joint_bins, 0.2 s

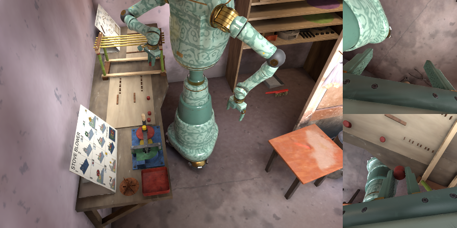R joints 58 39 -92 134 92 -123 -47, 263 -150 1058, 11 -12 -99, 8 -99 13, 23. L joints -44 54 -38 99 6 -34 70, -22 360 797, 6 -4 -100, 8 100 -4, 110. Torso joints 536. Base. Camera 952 1034 2020, -39 -56 -73, -79 61 -4

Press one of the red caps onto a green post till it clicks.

129 128 129 126 129 129 129 0 128 128 128 128 128 128 128 255 128 128 128 128
